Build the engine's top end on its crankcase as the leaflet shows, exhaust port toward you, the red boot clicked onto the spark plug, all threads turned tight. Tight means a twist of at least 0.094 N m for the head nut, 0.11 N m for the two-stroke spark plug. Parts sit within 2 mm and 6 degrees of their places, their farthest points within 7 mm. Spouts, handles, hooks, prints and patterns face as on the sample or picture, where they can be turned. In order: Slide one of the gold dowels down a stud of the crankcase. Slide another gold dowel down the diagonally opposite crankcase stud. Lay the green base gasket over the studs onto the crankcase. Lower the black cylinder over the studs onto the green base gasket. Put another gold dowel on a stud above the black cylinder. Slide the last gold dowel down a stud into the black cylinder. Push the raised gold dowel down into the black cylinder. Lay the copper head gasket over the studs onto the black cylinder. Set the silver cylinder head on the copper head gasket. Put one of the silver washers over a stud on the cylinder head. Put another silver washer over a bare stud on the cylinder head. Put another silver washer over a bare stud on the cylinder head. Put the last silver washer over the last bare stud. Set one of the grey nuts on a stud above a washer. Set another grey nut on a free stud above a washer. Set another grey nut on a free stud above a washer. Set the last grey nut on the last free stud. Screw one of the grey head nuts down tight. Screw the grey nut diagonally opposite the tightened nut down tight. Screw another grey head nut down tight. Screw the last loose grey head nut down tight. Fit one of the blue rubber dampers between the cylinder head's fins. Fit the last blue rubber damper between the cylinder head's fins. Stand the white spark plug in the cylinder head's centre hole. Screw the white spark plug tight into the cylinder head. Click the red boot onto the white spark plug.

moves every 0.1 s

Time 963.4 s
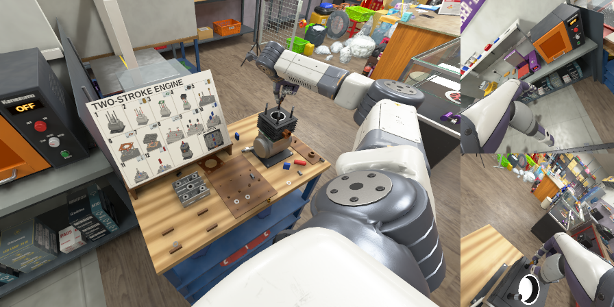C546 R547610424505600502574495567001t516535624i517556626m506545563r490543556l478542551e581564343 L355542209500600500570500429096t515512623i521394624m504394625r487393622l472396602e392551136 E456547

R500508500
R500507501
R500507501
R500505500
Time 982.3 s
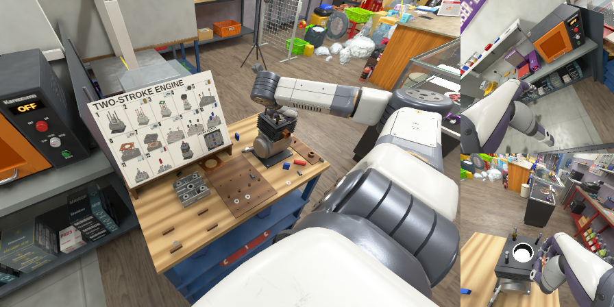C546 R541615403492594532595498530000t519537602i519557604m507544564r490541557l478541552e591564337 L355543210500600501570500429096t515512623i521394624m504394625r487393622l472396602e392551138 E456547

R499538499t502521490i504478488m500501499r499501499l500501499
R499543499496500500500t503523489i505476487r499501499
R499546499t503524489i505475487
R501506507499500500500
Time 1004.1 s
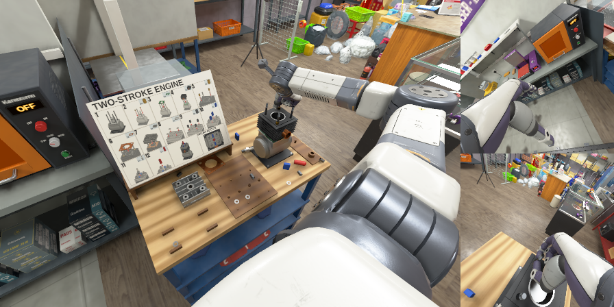C546 R546618424482596521575500566000t518539606i520557606m507543565r490541558l479540553e592562336 L355543209500600500570500429096t515512623i521394624m504394625r487393622l472396602e392551137 E456547

R501505501t501507496i500495497m500501498r500501498l500501498
R501508501t500505497i499497498
R501510500t501504498i501498499m500502499r499501499l500501499
R501510501t500503498i500499499
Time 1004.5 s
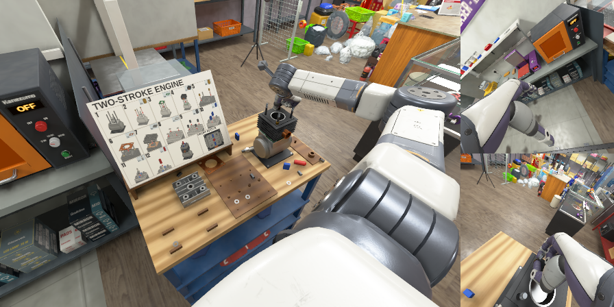C546 R546620425482596521575499566000t518538605i519557606m507545563r490542556l478541551e591563336 L355543209500600500570500429096t515512623i521394624m504394625r487393622l472396602e392551137 E456547

R500507501t500502499r499502499
Ri500499500
Rt500500501r500501500
Ri500499500m500499501r500500501l500500501
Rt500502500i500498499m500499502r500499502l501499502
Rt501509497i502492496m500499503r500499502
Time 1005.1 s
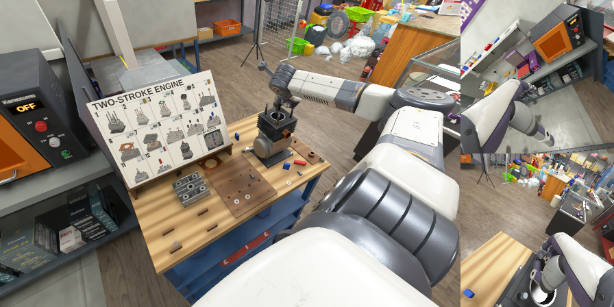C546 R546620425482596522575499566000t518538604i519558606m507545563r490543556l478542551e591563336 L355543209500600500570500429096t515512623i521394624m504394625r487393622l472396602e392551137 E456547

R501506501t502517492i503485491
R501509501t503519489i504483488m500501500r500500499
R501512502t502519489i503482488m500501498l500500499
R501517501r500501498l500501499
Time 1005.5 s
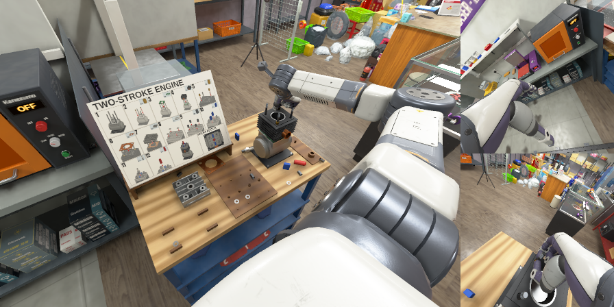C546 R546620425482596522575499566000t518539604i519558606m507545564r490542557l479541552e591564337 L355543209500600500570500429096t515512623i521394624m504394625r487393622l472396602e392551137 E456547

R501521501t503518490
R501525501t503519489i504483490
R501529501t503520489i504482490
R502532501t503522488i504480489
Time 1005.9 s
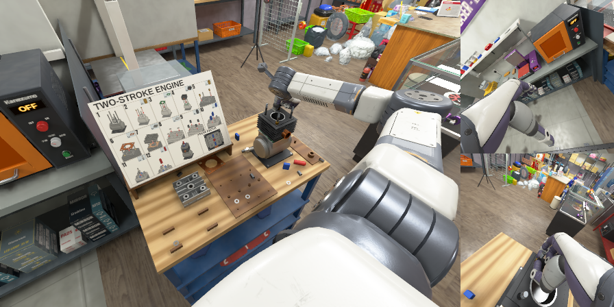C546 R546621426482595524575498566000t518539602i519559605m507545563r490543556l478542551e591565338 L355543210500600501570500429096t515512623i521394624m504394625r487393622l472396602e392552138 E456547

R502534501t504524486i505478487
Rt504524485i505477486
hold
hold
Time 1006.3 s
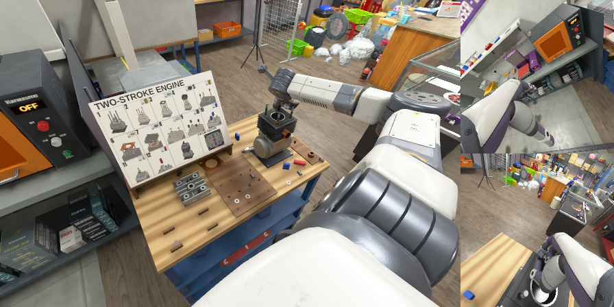C546 R546621427482595524575497566000t519539601i519559604m507545563r490543556l478542551e591565338 L355543210500600501570500429096t515512623i521394624m504394625r487393622l472396602e393552139 E456547

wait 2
R502527501t501513495i502487495
R501521501t500500501i500499500
R501511501t500498501i500501500
R500499501t500495502i499504501
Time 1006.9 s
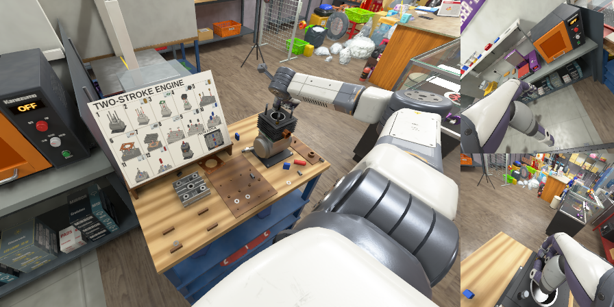C546 R546621426482596523575498566000t519538600i520559602m507545563r490543556l478542551e591565337 L355543209500600500570500429096t515512623i521394624m504394625r487393622l472396602e392551138 E456547

R500486501t499495503
R500474501
R500468499t499496502i499502502m500499504r500499502l500499501
R500469498t499495502i499502503m500498507r500500504l501498505
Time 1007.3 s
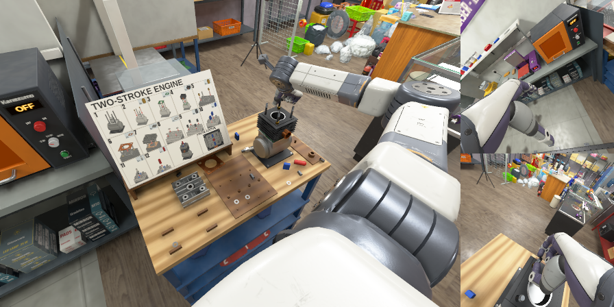C547 R546614424482596521575500566006t518533603i518563604m507545564r490543557l478542551e592560336 L355542209500600500570500429096t515512623i521394624m504394625r487393622l472396602e392551136 E456547

R499477499t499495503i499503503m500498507r500499503l500499503
R500486501m500500506r500497504l500499505
R500495501m500500504r500498504l500499504
Rt500499501r500498504
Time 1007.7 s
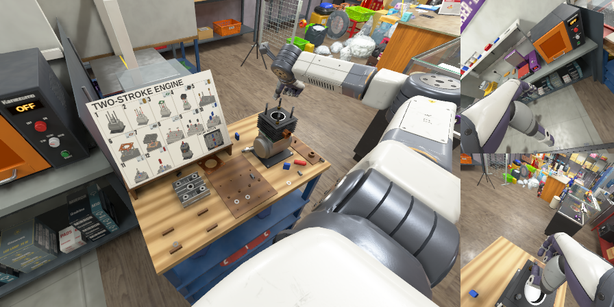C547 R546607424482596521575500566011t517528606i517566607m507543573r490540562l478540557e592557336 L355542209500600500570500429096t515512623i521394624m504394625r487393622l472396602e392551136 E456547

Rr500500502l501499502
R500500500m500500501r500500502
Ri500501501
hold
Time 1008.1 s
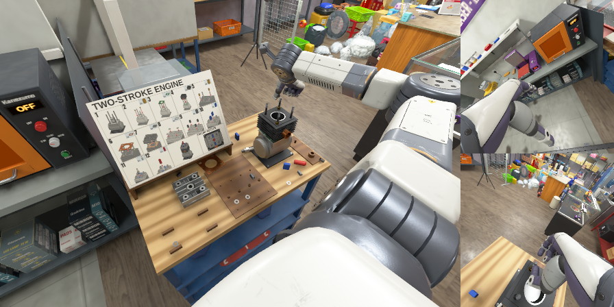C546 R546607424482596521575500566012t517528606i517566607m507543574r490540565l479539559e592557336 L355542209500600500570500429096t515512623i521394624m504394625r487393622l472396602e392551136 E456547

Rr500501501
R498499499t499489501i499511500
R493496496t498485505i498514504
R484493491501500500500t498487504i498512504
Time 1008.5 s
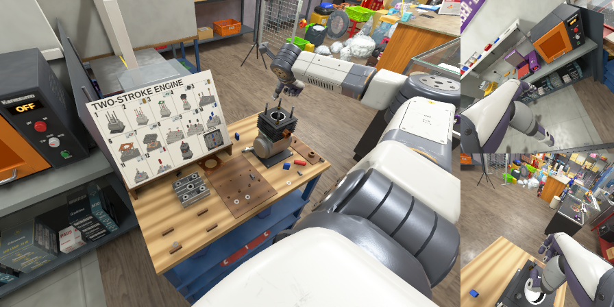C546 R545606424482596521575500566026t517519608i516576609m507543574r490540566l479539559e592558336 L355542209500600500570500429096t515512623i521394624m504394625r487393622l472396602e392551136 E456547

R473491486
R462493481502500500500
R452497476502499500500
R447505473502499500500
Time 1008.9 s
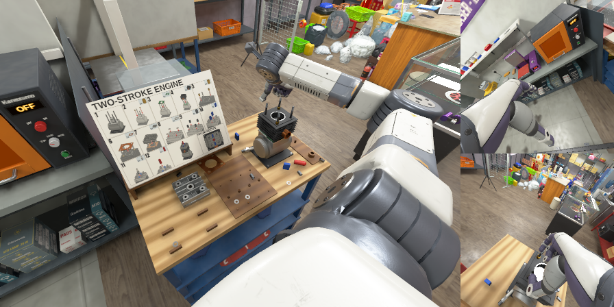C546 R532603417482596523575498566035t515512611i515581612m507543574r490540566l479539559e587568338 L355542209500600500570500429096t515512623i521394624m504394625r487393622l472396602e392551136 E456547

R447513471502499500500
R451523471502500500500
R458533471502500501500e477530502
R464542471501500502500e482528498
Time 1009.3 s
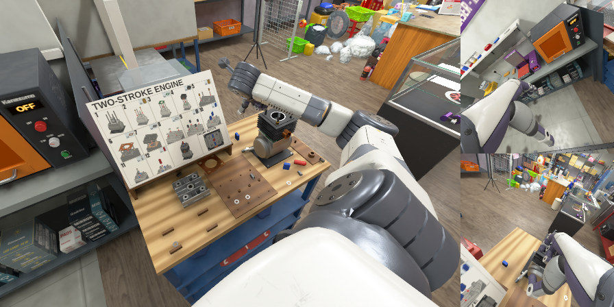C547 R513611406482595526575496566035t515512611i515581612m507543574r490540566l479539559e577583341 L355543209500600500570500429096t515512623i521394624m504394625r487393622l472396602e392551136 E456547

R469546472501500502500e485527495
R471548472500500502500
R471548473501500503500
R471548473
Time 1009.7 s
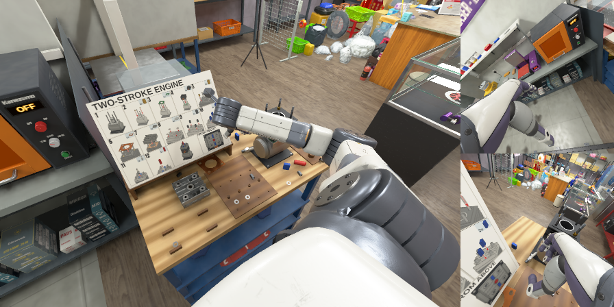C547 R502629395479594527575498566035t515512611i515581612m507543574r490540566l479539559e570594338 L355543209500600500570500429096t515512623i521394624m504394625r487393622l472396602e392552136 E456547

R471549473501501503500
R473546474
R475542476500500502500e482524489
R479536483500500502500e484518492
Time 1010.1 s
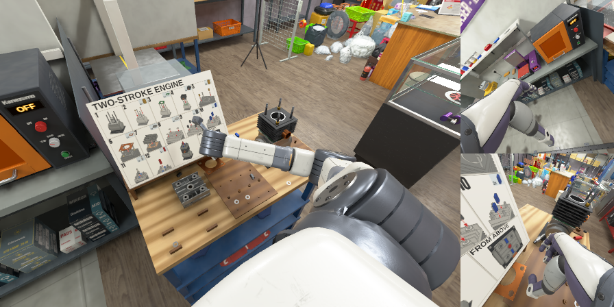C546 R492645386477593528576499565035t515512611i515581612m507543574r490540566l479539559e563605333 L355543209500600500570500429096t515512623i521394624m504394625r487393622l472396602e392552136 E456547

R483532492
R487528501
R489524508
R492519511
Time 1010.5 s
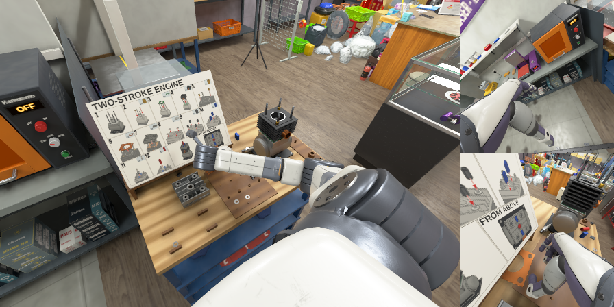C546 R485658384475593528576500565035t515512611i515581612m507543574r490540566l479539559e557610331 L355543209500600500570500429096t515512623i521394624m504394625r487393622l472396602e392551136 E456547

R494514509
R497509505
R499504503501500500500
hold
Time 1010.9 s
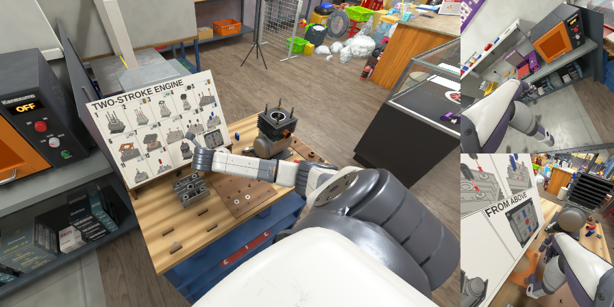C547 R484662387475593528576500565035t515512611i515581612m507543574r490540566l479539559e555611331 L355543209500600500570500429096t515512623i521394624m504394625r487393622l472396602e392551136 E456547

R500500500
hold
hold
R499503501
R498507502
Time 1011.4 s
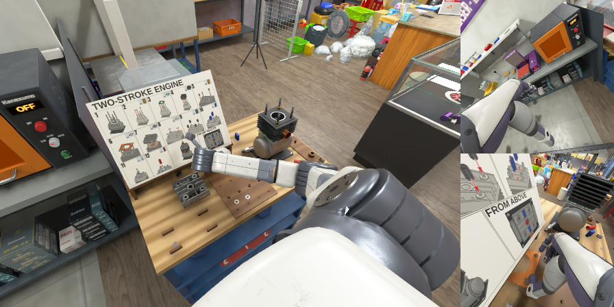C546 R484662387475593529576500565035t515512611i515581612m507543574r490540566l479539559e555612331 L355543209500600500570500429096t515512623i521394624m504394625r487393622l472396602e392551136 E456547

R497511502
R497512502
R498512502
R498511502
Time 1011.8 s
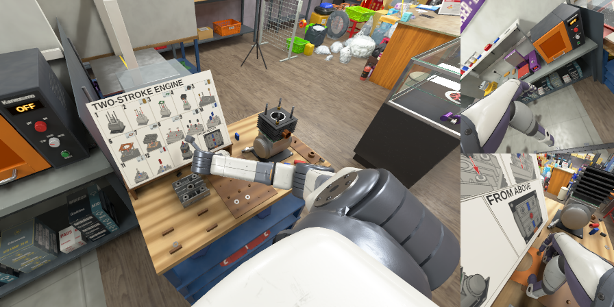C547 R482666388475593529576500565035t515512611i515581612m507543574r490540566l479539559e553613330 L355543209500600500570500429096t515512623i521394624m504394625r487393622l472396602e392551136 E456547

R499509501
R499507500
R500504500
hold
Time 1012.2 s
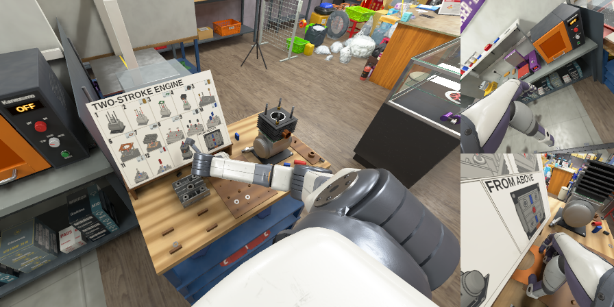C546 R482669388475593529576500565035t515512611i515581612m507543574r490540566l479539559e552614329 L355543209500600500570500429096t515512623i521394624m504394625r487393622l472396602e392551136 E456547

hold
hold
R500501500
R500502500
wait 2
R502501497
